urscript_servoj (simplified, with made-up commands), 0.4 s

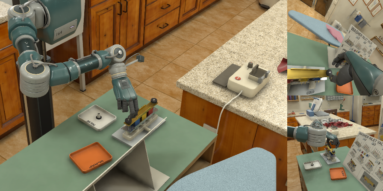R joints 81 38 -91 116 40 -99 104, 539 -96 995, 7 -4 -100, 88 -47 8, 31, tips 14 24 125, 24 70 125, 6 70 125, -10 40 66, -21 39 60. Torso joints 742. Base. Camera 1312 -1154 2045, -45 67 -59, 81 59 5
servoj([1.4133, 0.6623, -1.5808, 2.0189, 0.7038, -1.7249, 1.8094])
rq_move(172)
set_thumb([0.014, 0.024, 0.125])
set_index([0.024, 0.070, 0.125])
set_middle([0.006, 0.070, 0.125])
set_ring([-0.010, 0.040, 0.066])
set_little([-0.021, 0.039, 0.060])
set_torso([0.742])
set_base([0.000, 0.000, 0.0000])

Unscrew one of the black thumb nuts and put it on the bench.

servoj([1.3476, 0.6558, -1.6122, 1.9971, 0.6340, -1.6926, 1.8413])
set_thumb([0.015, 0.023, 0.125])
set_index([0.024, 0.069, 0.125])
set_middle([0.006, 0.069, 0.125])
set_little([-0.021, 0.039, 0.059])
set_base([0.000, 0.000, 0.0002])
